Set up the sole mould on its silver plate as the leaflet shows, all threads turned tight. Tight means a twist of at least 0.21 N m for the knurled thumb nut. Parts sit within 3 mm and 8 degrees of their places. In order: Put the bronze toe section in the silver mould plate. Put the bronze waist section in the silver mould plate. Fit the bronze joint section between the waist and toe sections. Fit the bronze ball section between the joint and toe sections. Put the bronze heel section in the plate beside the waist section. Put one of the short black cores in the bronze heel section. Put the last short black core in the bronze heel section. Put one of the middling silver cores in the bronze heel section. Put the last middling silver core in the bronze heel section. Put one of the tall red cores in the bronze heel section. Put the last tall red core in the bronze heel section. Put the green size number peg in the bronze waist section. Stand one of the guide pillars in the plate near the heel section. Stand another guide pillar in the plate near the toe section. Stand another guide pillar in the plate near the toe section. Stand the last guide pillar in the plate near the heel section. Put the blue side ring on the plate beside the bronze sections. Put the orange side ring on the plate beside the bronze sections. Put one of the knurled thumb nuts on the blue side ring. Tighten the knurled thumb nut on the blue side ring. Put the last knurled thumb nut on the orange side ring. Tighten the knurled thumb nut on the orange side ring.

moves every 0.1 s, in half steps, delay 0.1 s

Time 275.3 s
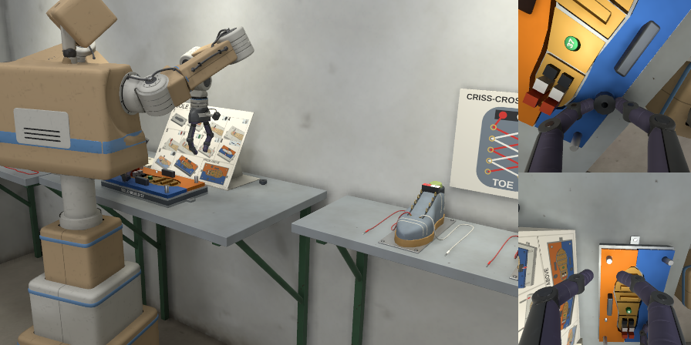C516 R450608697500600500438500422030t500477646i500524646e481519658 L384633701500600500496500400025t500521646i500480646e347527721

hold
hold
hold
L498498498500492500500
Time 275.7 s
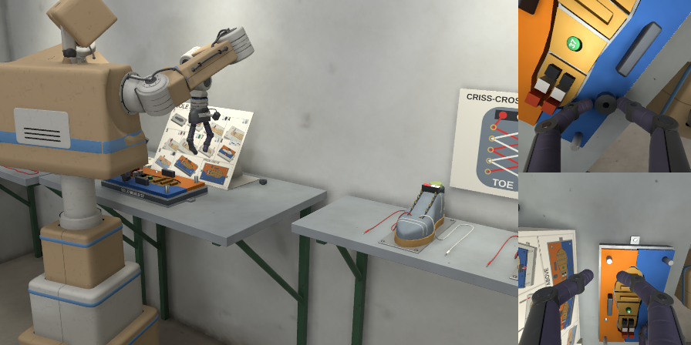C516 R450608697500600500438500422030t500477646i500524646e481519658 L384633701500600500496500400031t500524646i500476646e347527721

L498498498500454500500
L498498498500414498500
L496498498500390498500
L496498498500388500500
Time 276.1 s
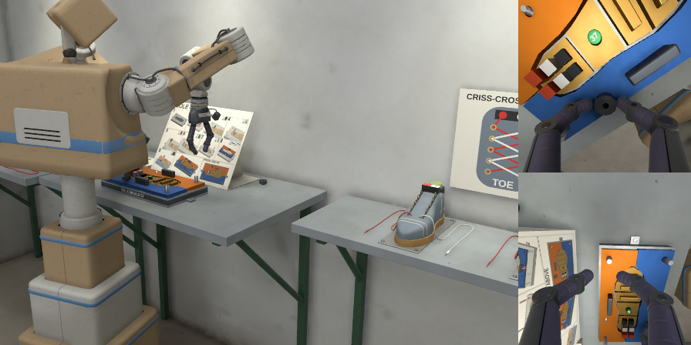C516 R450608697500600500438500422030t500477646i500524646e481519658 L384633701500600500547500412031t500524646i500476646e345531723

L498498498500388500500t500501500
L498498498500386498500i500499500
L498498498500386498500t500502500
L496498498502386500500
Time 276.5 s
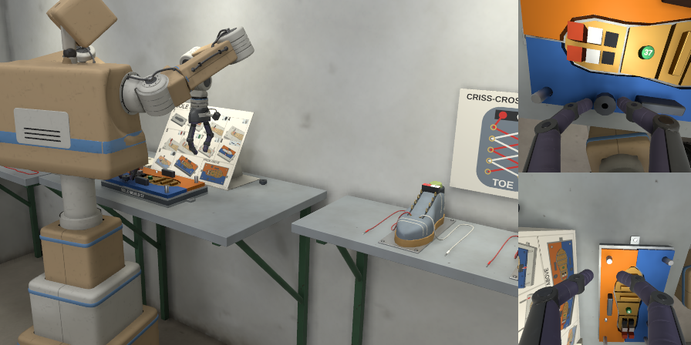C516 R450608697500600500438500422030t500477646i500524646e481519658 L384633701501600499593499463032t500525646i500476646e344534725

L498498498500384500500
L498498498500386500500i500499500
L498498500500386500500e498512504
L496498498502386500500e502496498
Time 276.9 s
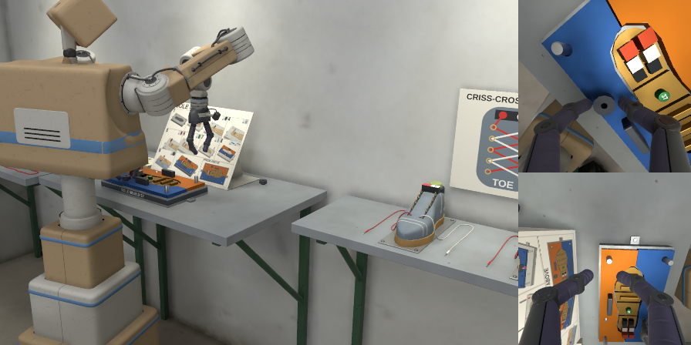C516 R450608697500600500438500422030t500477646i500524646e481519658 L384633701500600500585500553034t500526646i500475646e344540727

L496498498502388500500
L498496498500386500500e500504502
L498498498500386498500e500496500
L498498498500384498500
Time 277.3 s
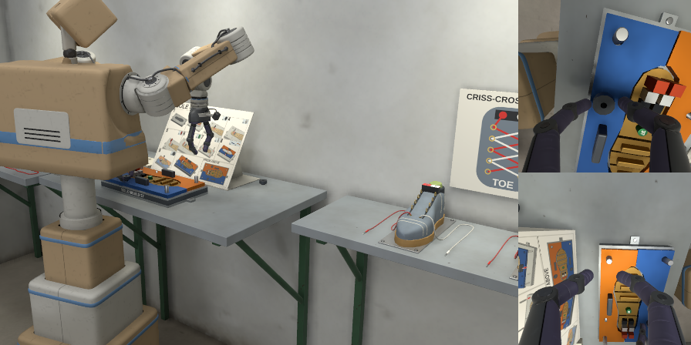C516 R450608697500600500438500422030t500477646i500524646e481519658 L384633701500600500528500596035t500526646i500475646e344540727

L498498498500388498500e498498502
L498496500500394500500
L496498498500432500500
hold
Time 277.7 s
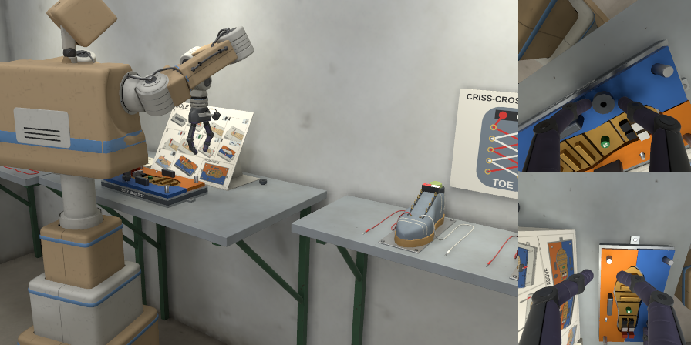C516 R450608697500600500438500422030t500477646i500524646e481519658 L384633701500600500454500589035t500526646i500475646e344540727

L498498500500496500500
hold
hold
Lt500496500i500504500
hold
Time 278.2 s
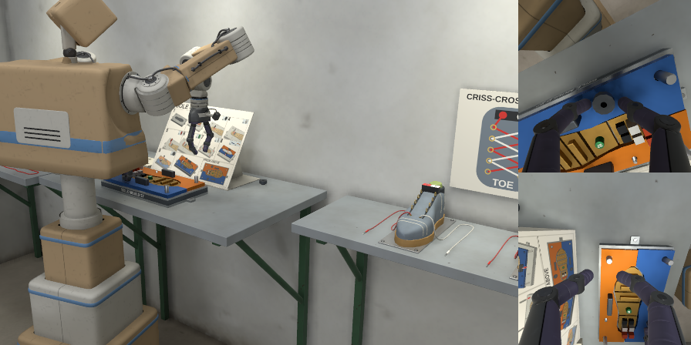C516 R450608697500600500438500422030t500477646i500524646e481519658 L384633701499600500450500587035t500526646i500475646e344541727

Lt500496500
Lt500496500i500504500
Lt500496500
Lt500496500i500499500
Lt500496499i500506498
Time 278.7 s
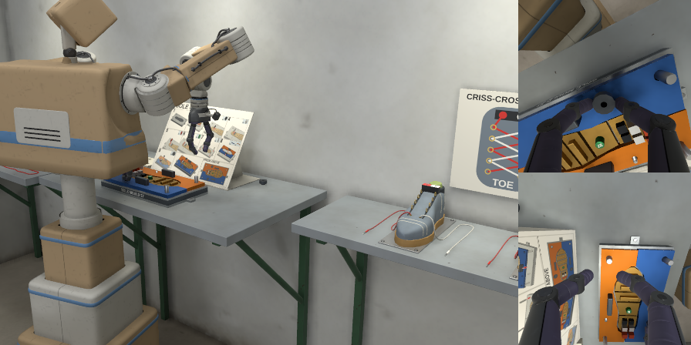C516 R450608697500600500438500422030t500477646i500524646e481519658 L384633701499600500450499587026t500520646i500478646e344541727

Lt500489495i500518493
Lt500482492i500530487
Lt500480491i500531486
L496496498500508500500
L496496498500546500500t500480491
L496496498500588500500e502478494
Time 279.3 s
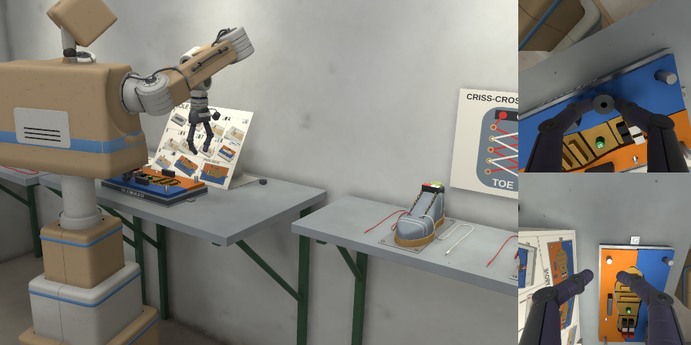C516 R450608697500600500438500422030t500477646i500524646e481519658 L384633701499600500452500588022t500519645i500480646e344541727

L496498498500612500500
L496496498500614500500
L496496500500616500500
L496496500500616500500
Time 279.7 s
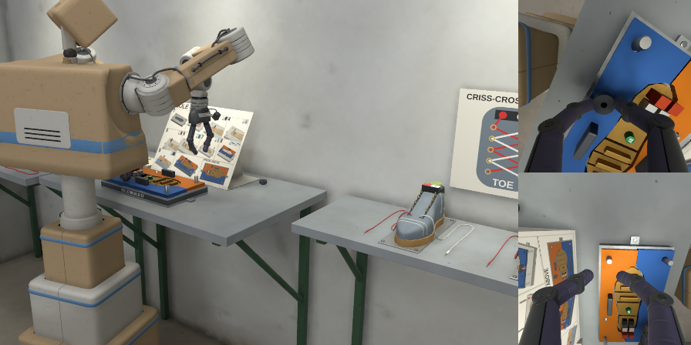C516 R450608697500600500438500422030t500477646i500524646e481519658 L384633701500600500521500598022t500519645i500480646e345536725

L494496500500616502500e505474488
L494498500502614502500
L496496500502618500500
L494496502500614500500
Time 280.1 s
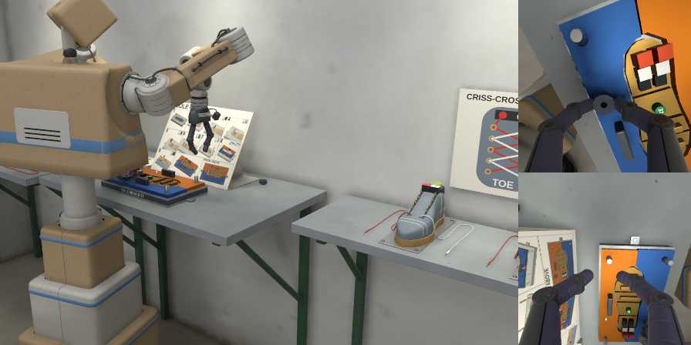C516 R450608697500600500438500422030t500477646i500524646e481519658 L384633700500600500587500550022t500519645i500480646e346532723

L494496502500616500500
L496496502500616502500
L496498502500616502500e502494496
L496496502500616500500e496502504
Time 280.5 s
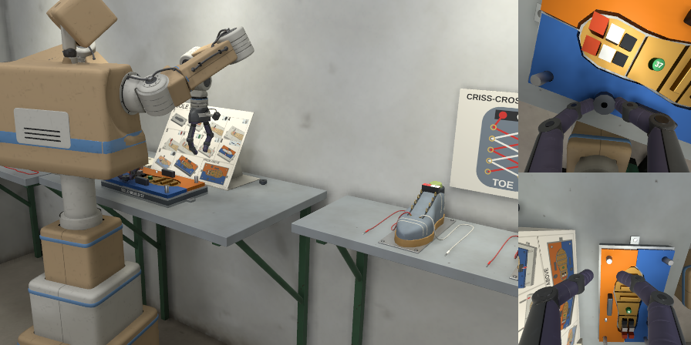C516 R450608697500600500438500422030t500477646i500524646e481519658 L384633700500600499592500460022t500519645i500481646e347528721

L496496504500616500500
L496496504502616500500e500506502
L498496502502616500500
L498496502500608500500e498506504
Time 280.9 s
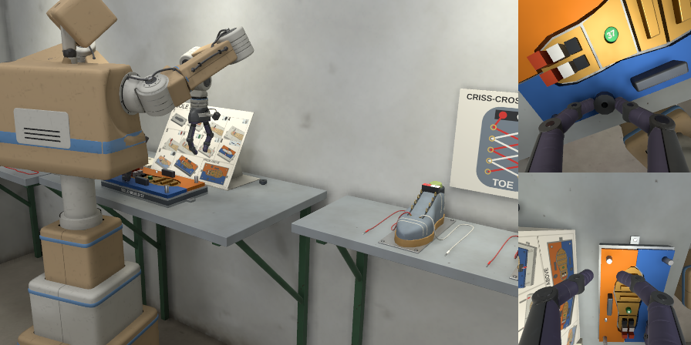C516 R450608697500600500438500422030t500477646i500524646e481519658 L384633700500600500531500405022t500519645i500481645e346528721

L498496502500568500500
L498496502500528500500
hold
hold
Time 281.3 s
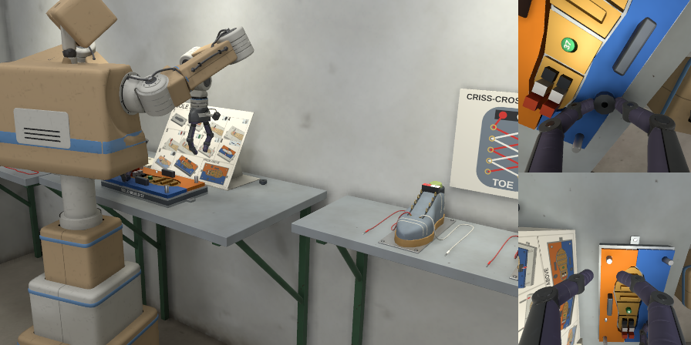C516 R450608697500600500438500422030t500477646i500524646e481519658 L384633700500600499490499400022t500519645i500481645e346528721

Lt500484494i500522491
Lt500494498i500508498
Lt500501500i500499500
Lt500503500i500497500
Lt500503500i500496500
hold
L498498498
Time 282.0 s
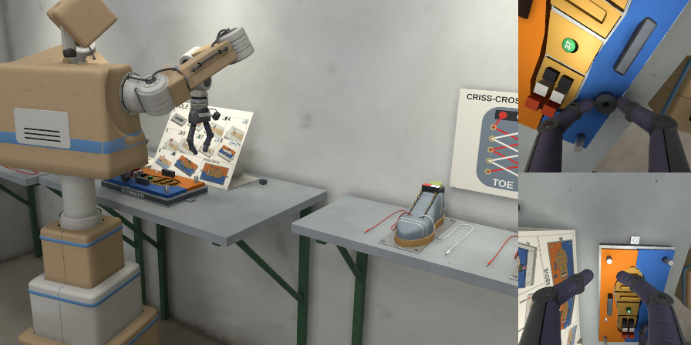C516 R450608697500600500438500422030t500477646i500524646e481519658 L384633701500600499490499400028t500524646i500479646e346528721

hold
L498498498500492500500
L498498498500454498500
L498498498500414498500t500501500i500499500
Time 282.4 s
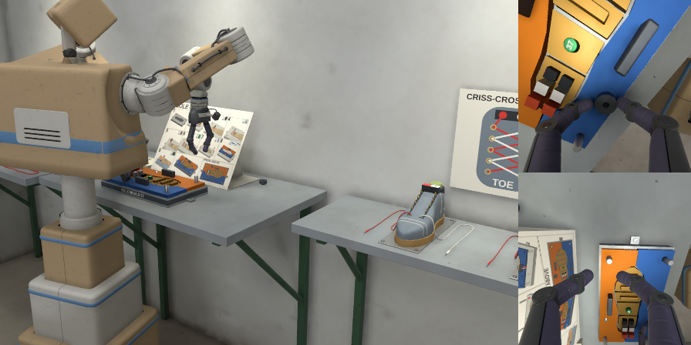C516 R450608697500600500438500422030t500477646i500524646e481519658 L384633701500600500503500400031t500524646i500477646e346529722

L496498498500394500500i500498500
L498498498500388500500
L498498498502388500500t500501500
L496498498502388500500
